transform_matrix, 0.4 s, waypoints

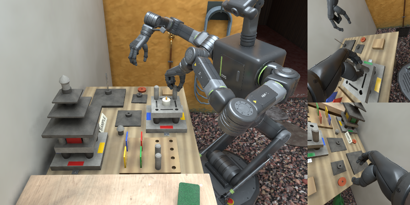R 414 -349 196, 0 0 -100, 97 24 0, 51, tips 15 13 124, 24 79 125, 6 80 125, -10 40 66, -22 39 59. L 347 -88 151, 0 -1 -100, -32 95 -1, 20, tips 15 -30 124, 24 -64 125, 7 -65 126, -10 -43 56, -22 -42 51. Base. Camera 857 695 700, -37 -74 -56, -89 45 0
right matrix: -0.242 0.970 -0.004 0.414 0.970 0.242 0.003 -0.349 0.004 -0.003 -1.000 0.196; gripper: 0.051; thumb: 0.015 0.013 0.124; index: 0.024 0.079 0.125; middle: 0.006 0.080 0.125; ring: -0.010 0.040 0.066; little: -0.022 0.039 0.059
left matrix: -0.948 -0.318 0.000 0.347 -0.318 0.948 -0.008 -0.088 0.003 -0.008 -1.000 0.151; gripper: 0.020; thumb: 0.015 -0.030 0.124; index: 0.024 -0.064 0.125; middle: 0.007 -0.065 0.126; ring: -0.010 -0.043 0.056; little: -0.022 -0.042 0.051
base: 0.000 0.000 0.000

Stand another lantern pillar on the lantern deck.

right little: -0.021 0.039 0.059
left matrix: -0.948 -0.318 0.000 0.362 -0.318 0.948 -0.009 -0.073 0.003 -0.008 -1.000 0.181; gripper: 0.032; thumb: 0.015 -0.024 0.124; index: 0.024 -0.071 0.125; middle: 0.007 -0.071 0.126; ring: -0.010 -0.041 0.063; little: -0.021 -0.040 0.057
